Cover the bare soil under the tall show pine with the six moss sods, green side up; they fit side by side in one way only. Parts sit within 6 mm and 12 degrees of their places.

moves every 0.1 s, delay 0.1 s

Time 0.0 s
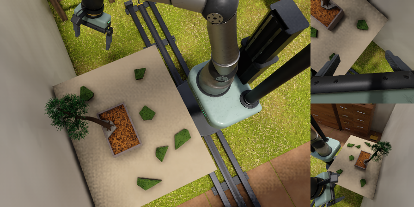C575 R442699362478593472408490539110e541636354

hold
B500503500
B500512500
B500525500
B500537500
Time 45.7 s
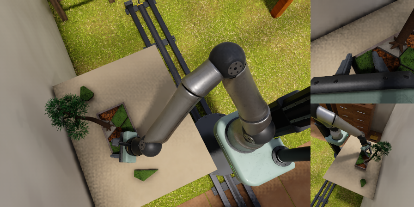C575 R456746269433574502502499600048e549654321

R500500501500500500510
R500500501500500500506
hold
hold
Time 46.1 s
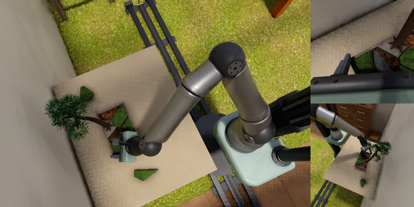C575 R456746269433574501502500600054e549654321

R500499500
R502493499
R506486498500500501504
R518484491500500502500e518486493
R531485481500499503500e523482488
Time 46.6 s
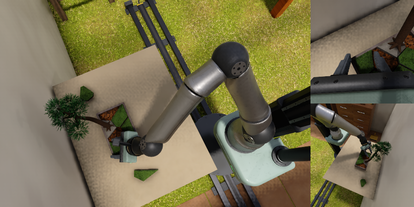C575 R457743268433574501502500600058e552651320

R541491472500499504500e523481482
R548499467500499505500e519484479
R549505466500498505500e511489480
R546509466500498504500e501493481
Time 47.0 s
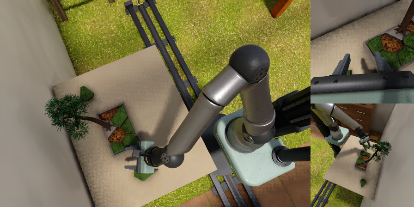C575 R474739257428570500500500600058e561644313

R538513470499499504500e490499482
R529515477499499504500e483504485
R517515486500499502500e480507490
R507513492
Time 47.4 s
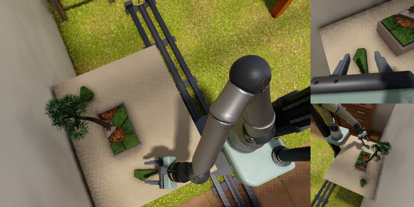C575 R491744244423564498498500600058e558643305

R502508497
hold
hold
hold
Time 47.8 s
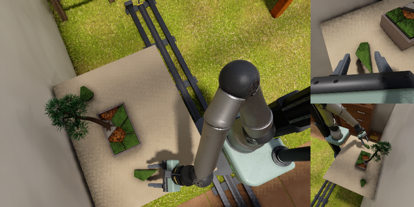C575 R493748242423564498498500600058e553645304

R494505499
R489511499
R485515498
R485516499
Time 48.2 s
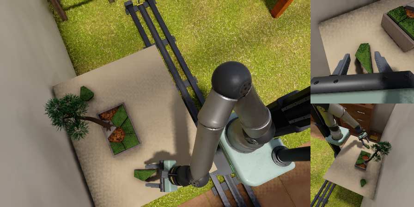C575 R490751242423564498498500600058e549647304

R487514499
R492509500500500501489
R496504500
R499501500500500500500
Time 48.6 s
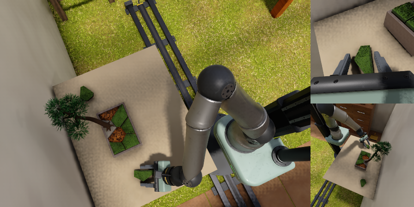C575 R485756242423564498498500600047e540653304

hold
R500500500500500500493
hold
R500499500
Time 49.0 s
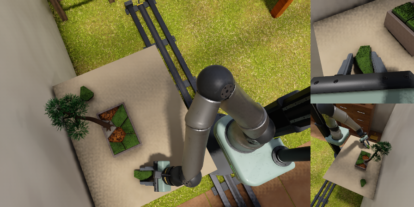C575 R485756241423564498498500600043e540654304

R500493501
R499485502500500500496
R497474508500499500500e532480508
R495466516500498500500e546475511
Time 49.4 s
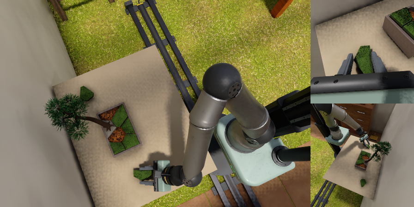C575 R484752242423564498497500600043e544651305

R491466527500496500500e560471506
R487470536500494500500e569470491
R485478542500493500500e556480494
R483485546500492500500
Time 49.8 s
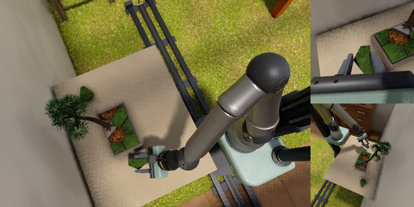C575 R480738255423564493490500600043e569639306

R480491550500492500500
R479494552500491500500
R475498552500491500500
R473502553499491500500
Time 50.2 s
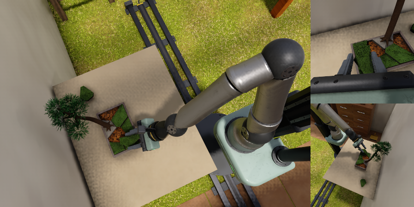C575 R471734277425564483477500597043e579639315

R471505549499491501500
R470507545500491501500
R469508534501493500500
R470508523501494500500
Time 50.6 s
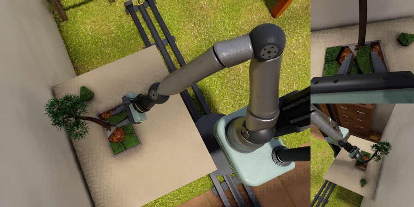C575 R459737298428564472464500593043e574647331

R475506511500496500500
R483503503
R491500499
hold
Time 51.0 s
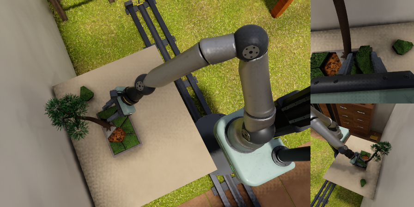C575 R449739302430564469459500591043e565652334

R499500500
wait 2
R500500500
R500502500500499500500
R500504500
R500505501
